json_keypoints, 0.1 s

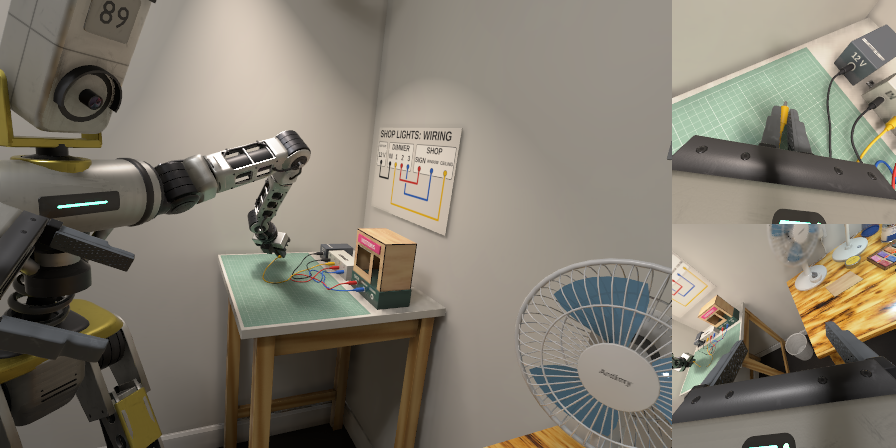R 370 -135 1090, 55 72 -43, 64 -69 -32, 110. L 1 724 855, -6 73 -68, 100 8 0, 11. Base. Camera 704 -347 1256, -41 88 -21, 89 44 9
{"right": {"points": [303.5, -220.4, 1141.5, 328.0, -89.6, 1111.2, 411.8, -179.6, 1069.1]}, "left": {"points": [8.4, 636.5, 936.4, 16.6, 725.2, 854.6, -14.0, 722.7, 854.5]}, "base": [0.0, 0.0, 0.000]}

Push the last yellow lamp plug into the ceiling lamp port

{"right": {"points": [303.6, -220.7, 1141.4, 328.0, -89.9, 1111.2, 411.9, -179.8, 1069.1]}, "left": {"points": [36.7, 617.6, 960.4, 47.9, 705.1, 878.6, 27.9, 705.4, 878.5]}, "base": [0.1, 0.2, 0.000]}
